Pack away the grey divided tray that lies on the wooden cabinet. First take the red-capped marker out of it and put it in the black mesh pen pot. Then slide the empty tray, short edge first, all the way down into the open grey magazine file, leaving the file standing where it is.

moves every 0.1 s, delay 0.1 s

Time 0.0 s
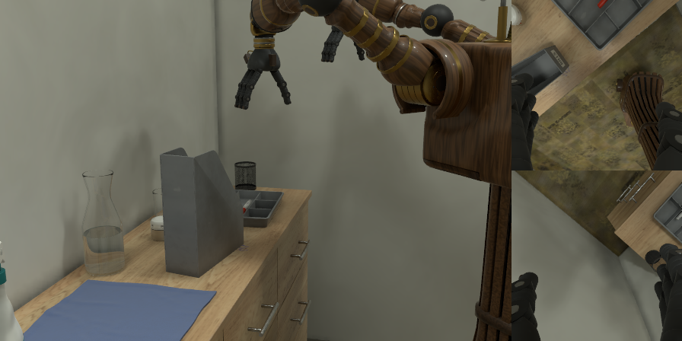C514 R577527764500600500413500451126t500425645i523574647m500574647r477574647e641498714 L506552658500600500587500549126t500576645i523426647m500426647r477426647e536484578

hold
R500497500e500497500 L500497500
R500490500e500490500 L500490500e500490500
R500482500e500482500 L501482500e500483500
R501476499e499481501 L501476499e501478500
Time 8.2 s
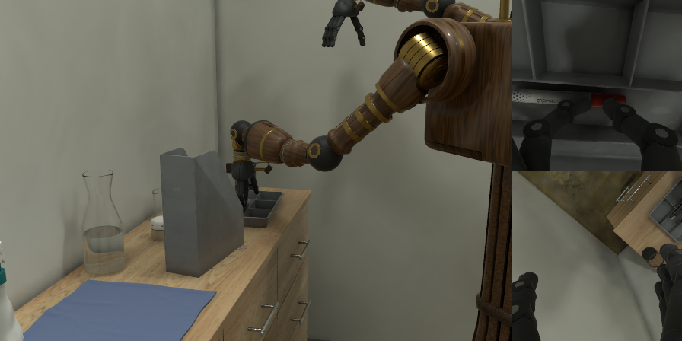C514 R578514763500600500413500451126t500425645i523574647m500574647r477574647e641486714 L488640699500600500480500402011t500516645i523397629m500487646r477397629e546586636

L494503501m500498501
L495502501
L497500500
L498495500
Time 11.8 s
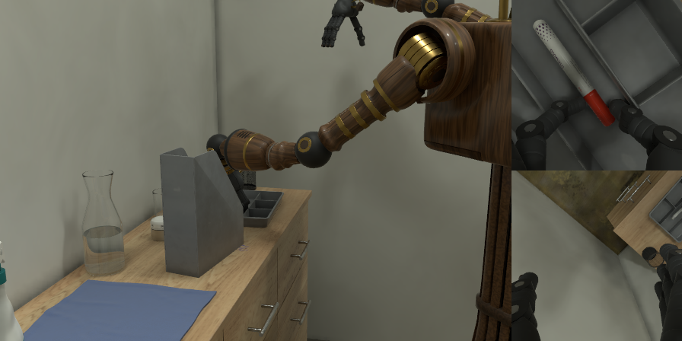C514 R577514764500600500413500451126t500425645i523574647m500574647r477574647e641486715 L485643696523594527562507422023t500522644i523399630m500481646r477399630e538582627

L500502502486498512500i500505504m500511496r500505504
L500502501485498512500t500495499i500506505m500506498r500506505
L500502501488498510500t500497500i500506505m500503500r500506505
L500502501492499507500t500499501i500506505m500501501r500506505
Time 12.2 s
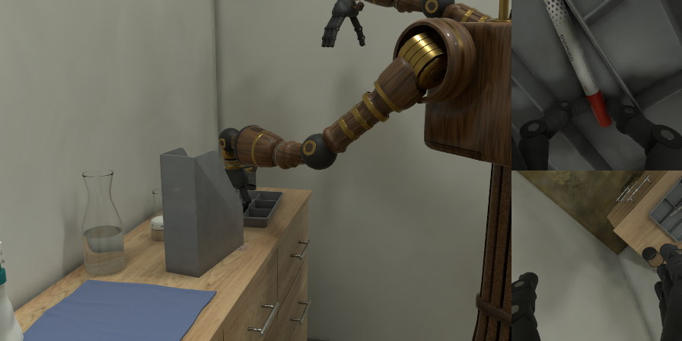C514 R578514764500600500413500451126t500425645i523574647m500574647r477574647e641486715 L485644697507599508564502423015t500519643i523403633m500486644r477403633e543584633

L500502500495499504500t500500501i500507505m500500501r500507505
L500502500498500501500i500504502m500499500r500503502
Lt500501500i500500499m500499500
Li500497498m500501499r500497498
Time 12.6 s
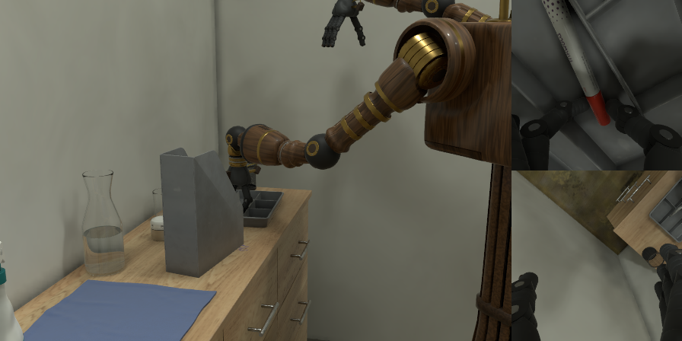C514 R578514763500600500413500451126t500425645i523574647m500574647r477574647e641486715 L485644697500600500565500424016t500519644i523410639m500485646r477409638e545585636

Lt500497499i500498499m500507498r500499499
L500502499t500493498i500503503m500512496r500503502
Lt500490496i500507504m500516493r500505503
L500502499500499500500t500487495i500507504m500518492r500507504
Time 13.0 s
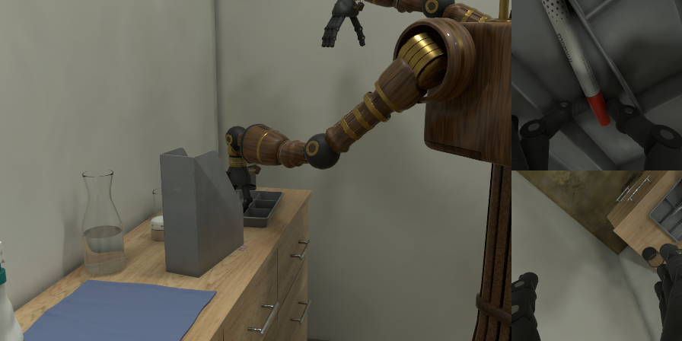C514 R578514764500600500413500451126t500425645i523574647m500574647r477574647e641486715 L485644697500600500565500424015t500519644i523408637m500486645r477408638e545585636

L500502499500493500500t500486494i500505503m500520490r500507504
L500502499501487500500i500507503r500507504
L500502499501485500500t500486495i500507503m500522490r500507503
L500501500500485500500
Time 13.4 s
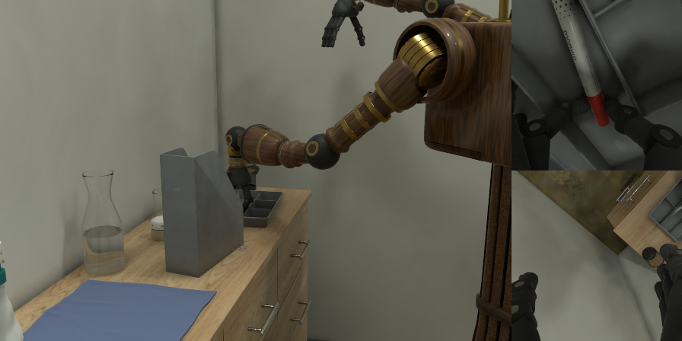C514 R578514764500600500413500451126t500425645i523574647m500574647r477574647e641486715 L484644697500600500572500431012t500517643i523415642m500487644r477416642e545585636

L500501500500491499500i500503502r500504502
hold
hold
hold
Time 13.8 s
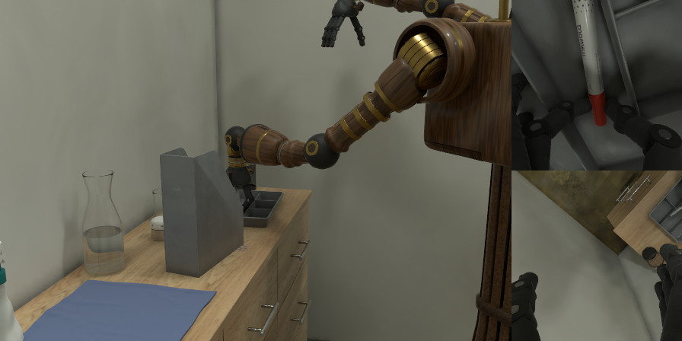C514 R577514764500600500413500451126t500425645i523574647m500574647r477574647e641486715 L484644697500600500581500441011t500517643i523421645m500488644r477421645e545584636

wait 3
L501501500500499500500
L501500500500498500500
L501498500501497500500
L500495500501496500500
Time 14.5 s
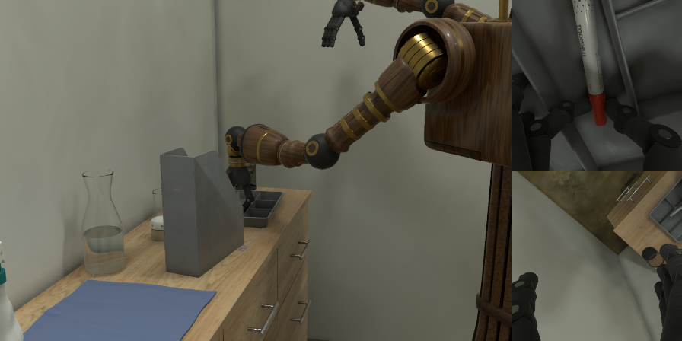C514 R577514764500600500413500451126t500425645i523574647m500574647r477574647e641486715 L484644697500600499582500442011t500516643i523422645m500488644r477422645e545585636

L500490499500496500500t500491497i500501500m500513495r500501500
L500484500500497500500t500496499m500506498
L500478500
L500472502501500501500
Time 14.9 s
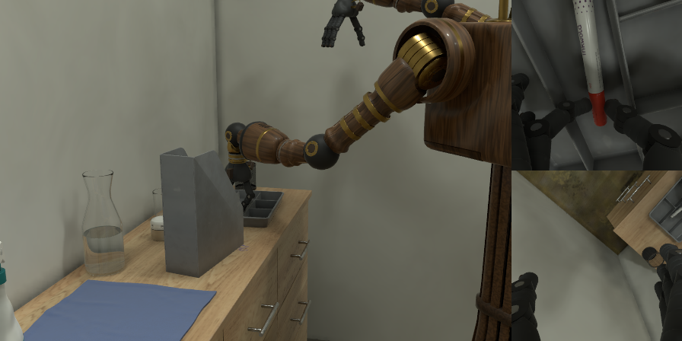C514 R577514764500600500413500451126t500425645i523574647m500574647r477574647e641486715 L484640697500600500585500447012t500517644i523423645m500488645r477423645e544585635

L500469507501503503500t500493498m500508497
L500467513502506505500
L499468523503510509500
L499470531504514512500
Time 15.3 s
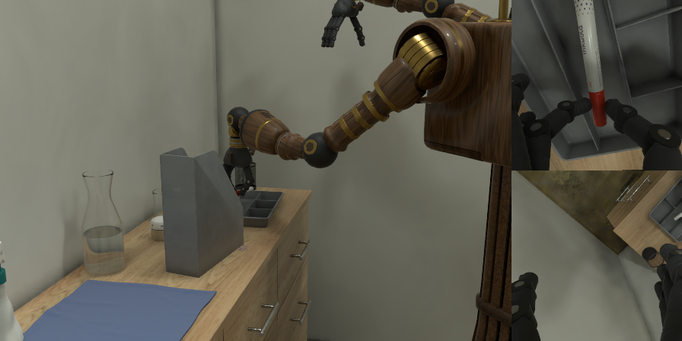C514 R577514763500600500413500451126t500425645i523574647m500574647r477574647e641486715 L484627700495600502582505443012t500517644i523423645m500487645r477423645e543583636

L500472539505518515500
L500474543506520517500
L500476544506520518500t500492497m500511496r500499500
L501476544505520519500t500493498m500509497
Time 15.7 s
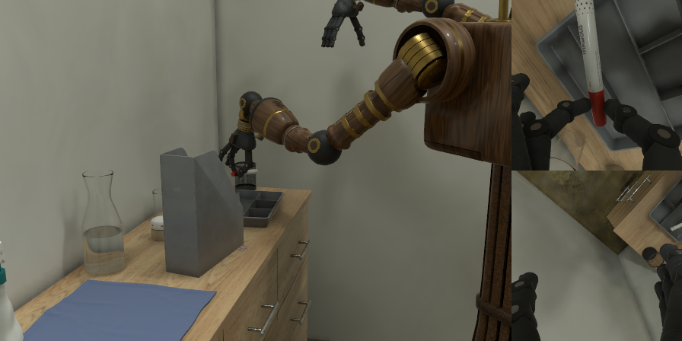C514 R577515764500600500413500451126t500425645i523574647m500574647r477574647e641486715 L483615716476596513562525426012t500517644i523423645m500487645r477423645e548583644

L502477544504520520500m500511496
L502477544503520520500t500491497m500514495
L503479543501520520500t500489496m500517493
L503481542500520521500t500487495m500519492
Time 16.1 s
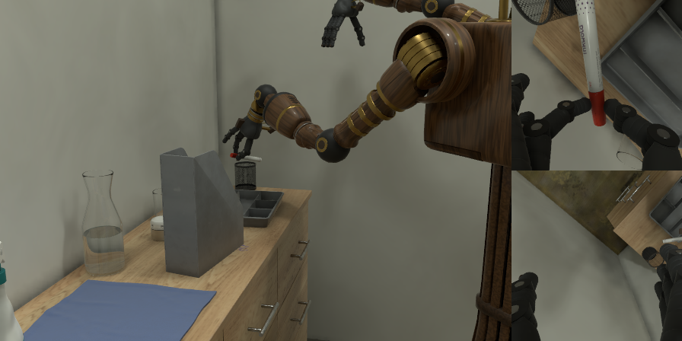C514 R577514764500600500413500451126t500425645i523574647m500574647r477574647e641486715 L483604736456585529527543414011t500516644i523423645m500487645r477422645e555583653

L503483540499520521500t500486494m500521490
L503484539497520521500t500484493m500523488
L503486537496520522500
L504488535495520523500t500483493m500524488
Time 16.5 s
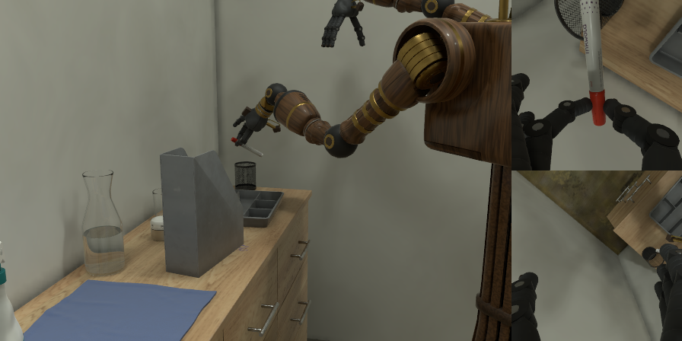C514 R577514764500600500413500451126t500425645i523574647m500574647r477574647e641486715 L484596755442570542486542411010t500516644i523423645m500488645r477422645e562582661

L503491532493519523500
L502493530491518523500
L502495527490517524500
L501496524490516524500
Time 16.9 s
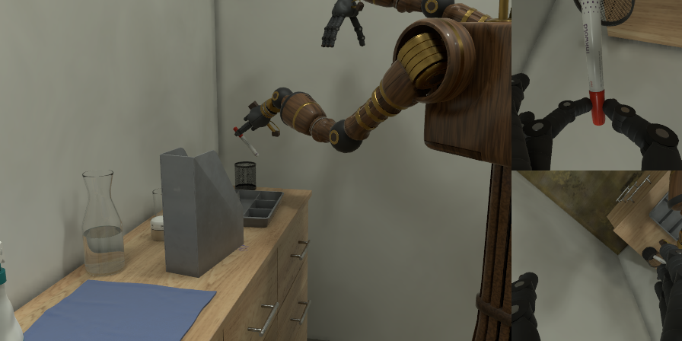C514 R577514764500600500413500451126t500425645i523574647m500574647r477574647e641486715 L485592770435554553449521417009t500515644i523423645m500488645r477422645e566579667

L500499519490515521500
L499499515491512517500
L499499510493508512500
L500500506496505508500t500486494m500521490r500501500
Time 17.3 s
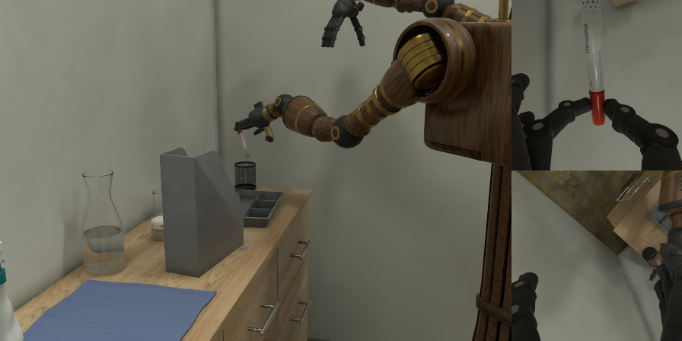C514 R577515764500600500413500451126t500425645i523574647m500574647r477574647e641486715 L485591779432542561430489429009t500515644i523423645m500488645r477422645e567576670

L501500502498503504500t500492497i500501500m500513495
L501500500500501501500t500494498m500510496
hold
Li500499500
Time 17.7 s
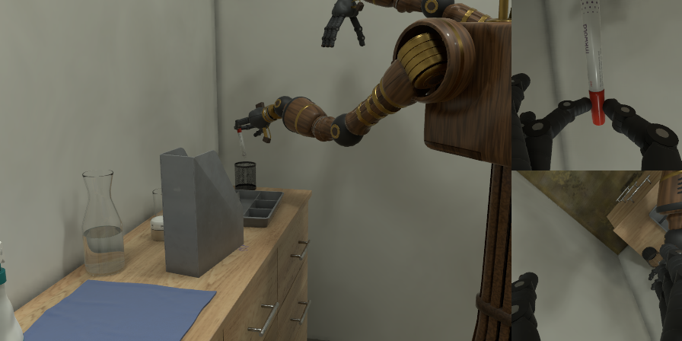C514 R577515764500600500413500451126t500425645i523574647m500574647r477574647e641486715 L485591781432539562428481433010t500516644i523424645m500488646r477423645e567576670

hold
hold
L501504500
L502510500
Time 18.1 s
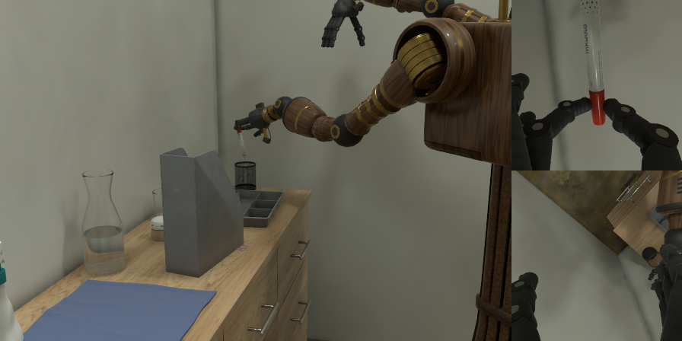C514 R577515764500600500413500451126t500425645i523574647m500574647r477574647e641486715 L485591781432539562428482433011t500516645i523423645m500488646r477423645e567576670

L503519499
L503527498
L504534496
L504536496
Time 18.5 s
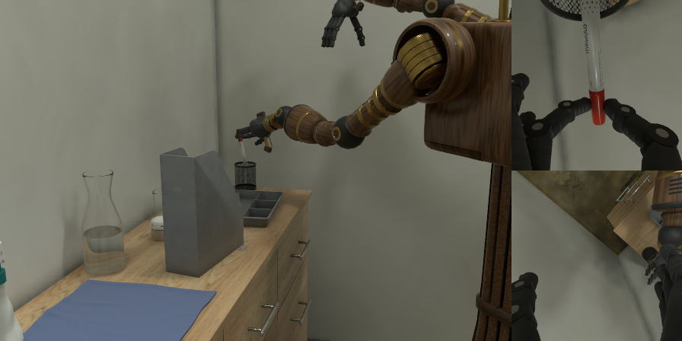C514 R577515764500600500413500451126t500425645i523574647m500574647r477574647e641486715 L486601780432539562428482433011t500516645i523423645m500488646r477423645e568577669

L503534496
L503529496
L503522497
L502516498
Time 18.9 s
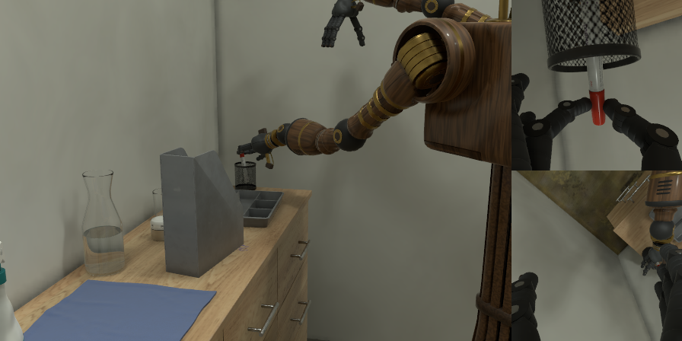C514 R577515764500600500413500451126t500425645i523574647m500574647r477574647e641486715 L487615778432539562428481433011t500516645i523423645m500488646r477423645e569579668

L501509499
L501505499
hold
hold
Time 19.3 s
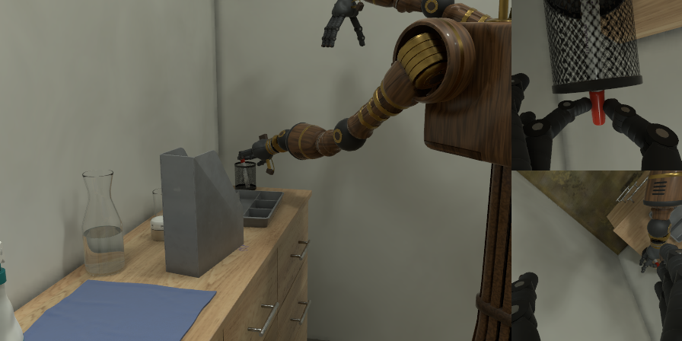C514 R577515764500600500413500451126t500425645i523574647m500574647r477574647e641486715 L488619778432539562428482433011t500516645i523423645m500488646r477423645e569579669

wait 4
L500499499
hold
hold
L500499500
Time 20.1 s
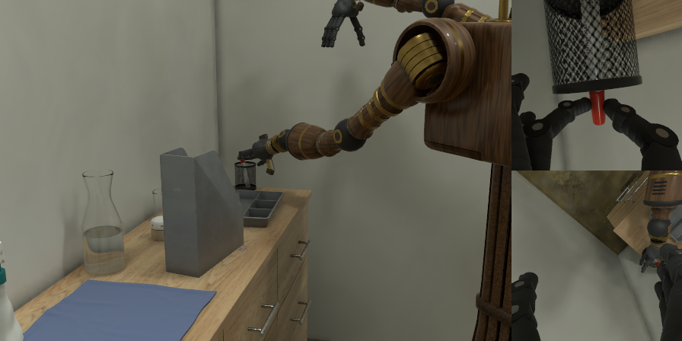C514 R577514764500600500413500451126t500425645i523574647m500574647r477574647e641486715 L488619778432539562428482433011t500516645i523423645m500488646r477423645e569579668

Lt500495498m500509497
Lt500498499m500503499
Lt500501500m500499500
Lt500502500m500498500
Lt500503500m500497500
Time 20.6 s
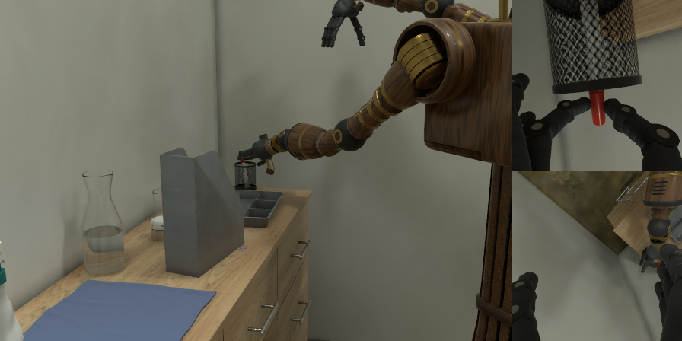C514 R577515764500600500413500451126t500425645i523574647m500574647r477574647e641486715 L488619778432539562428482433013t500517645i523423645m500486647r477423645e569579668

Lt500505500m500496500
Lt500505500i500488494m500495500r500488494
Li500486492m500495500r500486493
Lt500502500i500486492r500482490
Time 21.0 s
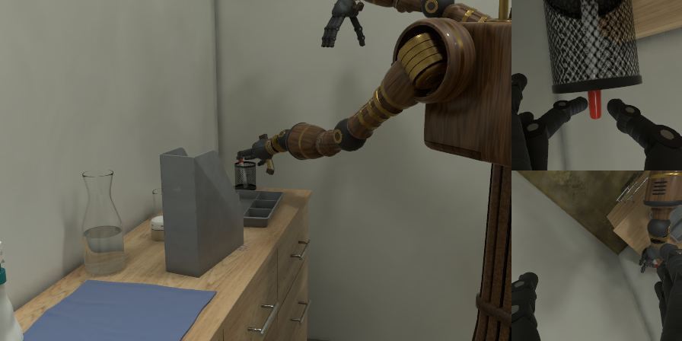C514 R577515764500600500413500451126t500425645i523574647m500574647r477574647e641486715 L488619778432539562428482433022t500521645i523417643m500482646r477418643e569579668

Li500487491r500485490
Lt500504500i500489492m500495500r500489492
L502497498t500507500i500491493m500493500r500494495
L503493496i500494495r500496496
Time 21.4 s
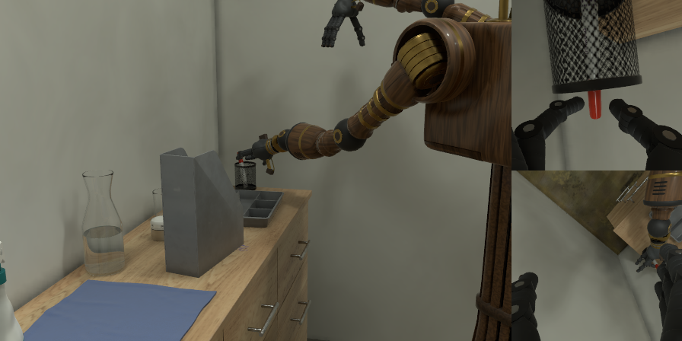C514 R577515764500600500413500451126t500425645i523574647m500574647r477574647e641486715 L488619778432539562428482433029t500524645i523402633m500478647r477401632e569579668

L506487494
L509481491m500498500
L512477490
L512476490r500498498
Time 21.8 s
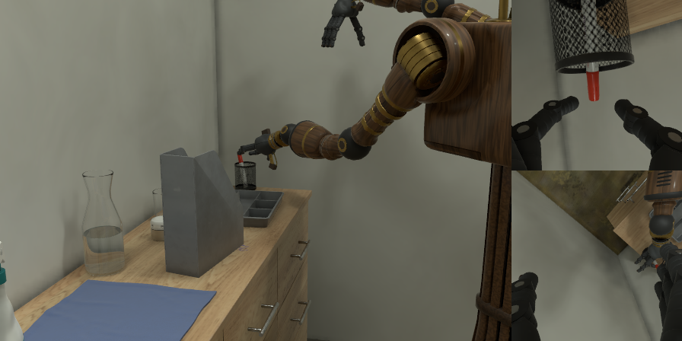C514 R577515764500600500413500451126t500425645i523574647m500574647r477574647e641486715 L491612775432539562428482433039t500529645i523398630m500473647r477401633e572585664

L509481492
L505487494
L502493497r500497498
hold
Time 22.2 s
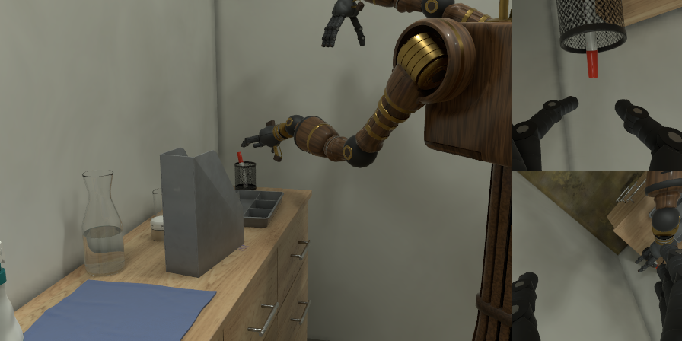C514 R577514764500600500413500451126t500425645i523574647m500574647r477574647e641486715 L494605772432539562428482433039t500529645i523398629m500472647r477402634e575590661

Lr500496496
Lr500497497
hold
R500496499e500495499 L500496500e500496500
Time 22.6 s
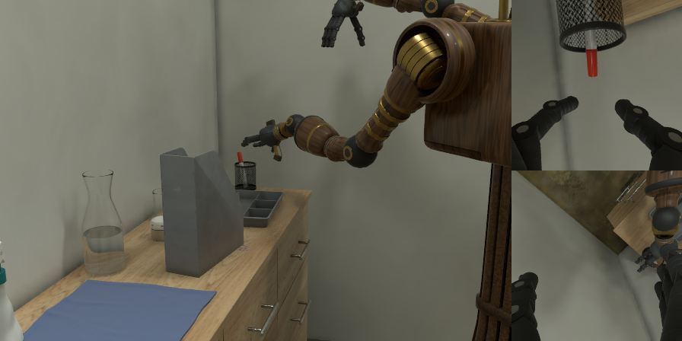C514 R577515764500600500413500451126t500425645i523574647m500574647r477574647e641486715 L494605772432539562428482433039t500529645i523398629m500472647r477399630e575590661

R500490500e500489499 L500491500r500499499e500491500
R500484500e500484500 L501484499e500485500
R501479499e499483501 L501479499e500481500
R501475499e499483502 L500474499e500479501
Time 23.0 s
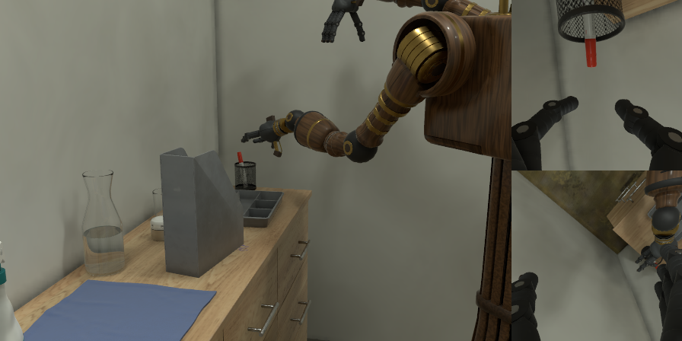C514 R577509764500600500413500451126t500425645i523574647m500574647r477574647e641482714 L494600772432539562428482433039t500529645i523398629m500472647r477398629e575586661

R500473500e500479501 L500472500e500478501
R500475500e500478500 L500475500e500478501
R500476500e500477500 L500477500e500478500
R500476500e500477500 L500477499e500478500
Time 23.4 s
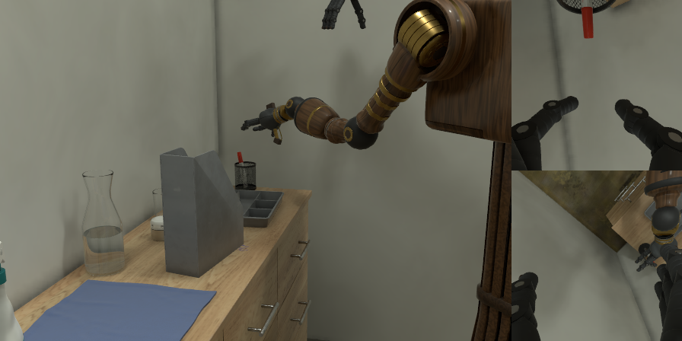C514 R578498764500600500413500451126t500425645i523574647m500574647r477574647e641473715 L494589772432539562428482433039t500529645i523398629m500472647r477398629e575576661

R500477500e500478500 L500477500e500478500
R500477500e500478500 L500477500e500478500
R500478500e500478500 L500478500e500478500
R500477500e500478500 L501478499e500478500
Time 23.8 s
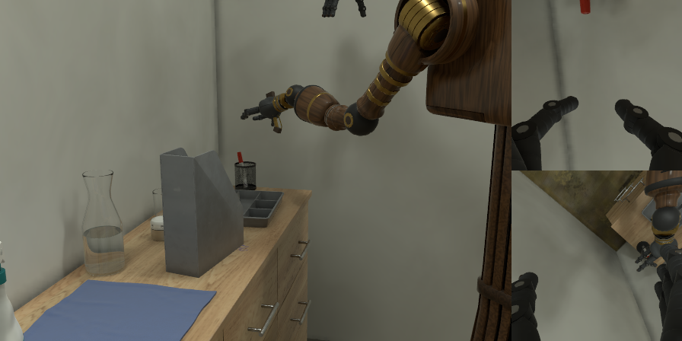C514 R578488764500600500413500451126t500425645i523574647m500574647r477574647e641463715 L494579772432539562428482433039t500529645i523398629m500472647r477398629e575566661

R499477500e500478500 L501477499e500478500
R500476500e500478500 L500476500e500478500
R500477500e500478500 L500477500e500478501
R500480500e500479500 L500480500e500478500
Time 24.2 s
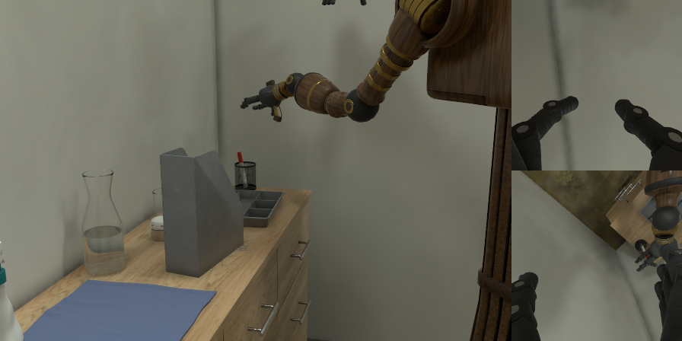C514 R578478764500600500413500451126t500425645i523574647m500574647r477574647e641453715 L494569772432539562428482433039t500529645i523398629m500472647r477398629e575556661

R500486500e500478498 L500486500e500481500
R500492500e501485498 L500493500e500490500
R500497499
hold
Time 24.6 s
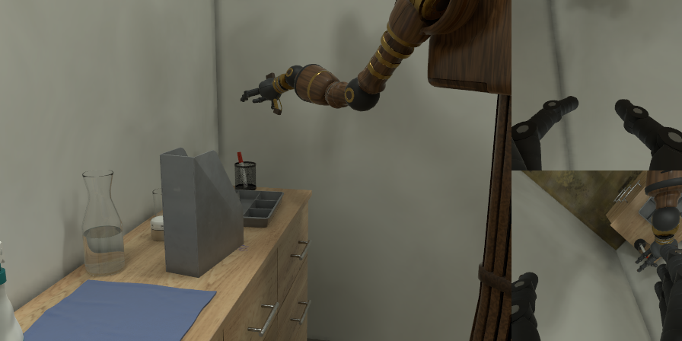C514 R578473764500600500413500451126t500425645i523574647m500574647r477574647e642444715 L494564772432539562428482433039t500529645i523398629m500472647r477398629e575548661

hold
R500499500
hold
Lt500503501i500501501m500497501r500501501
